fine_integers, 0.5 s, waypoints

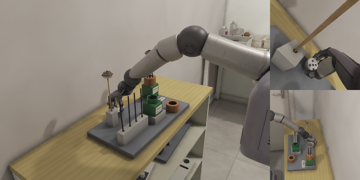R 655 -60 44, 0 0 -100, 100 -2 0, 38, tips 13 12 104, 18 63 105, 3 63 105, -10 57 102. Base. Camera 40 543 548, 58 -69 -43, -78 -62 -5
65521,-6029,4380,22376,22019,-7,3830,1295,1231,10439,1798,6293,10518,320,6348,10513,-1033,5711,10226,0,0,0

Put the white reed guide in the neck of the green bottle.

65078,-6182,6756,22375,22018,-7,2321,1289,2419,10246,1697,5617,10421,336,5866,10415,-1038,5729,10231,-15,-9,1
